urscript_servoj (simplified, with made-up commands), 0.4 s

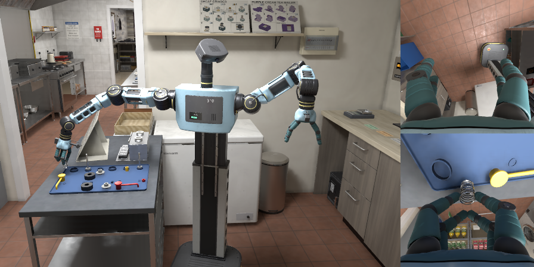R joints 56 99 -95 58 108 -48 -53, 231 -786 95, 5 -25 -97, 98 18 0, 22, tips 19 -19 130, 19 19 131, -19 7 127, -19 -6 127. L joints 20 129 -21 106 -54 84 -90, 346 477 367, 0 0 -100, 0 -100 0, 112, tips 19 66 131, 19 -66 131, -19 -66 131, -19 66 131. Torso joints 833. Base. Camera 1726 352 820, -93 -21 -31, -23 97 1
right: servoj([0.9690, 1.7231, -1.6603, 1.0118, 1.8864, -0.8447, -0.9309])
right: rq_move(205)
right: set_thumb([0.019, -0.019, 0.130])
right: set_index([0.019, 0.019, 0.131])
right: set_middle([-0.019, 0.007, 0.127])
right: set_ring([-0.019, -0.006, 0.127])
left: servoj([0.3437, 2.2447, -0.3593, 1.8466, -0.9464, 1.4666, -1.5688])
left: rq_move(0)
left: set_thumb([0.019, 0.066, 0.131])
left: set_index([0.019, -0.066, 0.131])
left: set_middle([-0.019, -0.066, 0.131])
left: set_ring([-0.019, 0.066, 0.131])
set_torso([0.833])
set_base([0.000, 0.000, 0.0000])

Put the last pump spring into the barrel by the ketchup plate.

right: servoj([1.0170, 2.0014, -1.4417, 1.2335, 1.7580, -1.0855, -0.8996])
right: rq_move(238)
right: set_thumb([0.019, -0.009, 0.127])
right: set_index([0.019, 0.001, 0.124])
right: set_middle([-0.019, 0.003, 0.125])
right: set_ring([-0.019, -0.003, 0.125])
left: servoj([0.3425, 2.2442, -0.3582, 1.8455, -0.9462, 1.4668, -1.5690])
set_base([0.000, 0.000, 0.0005])
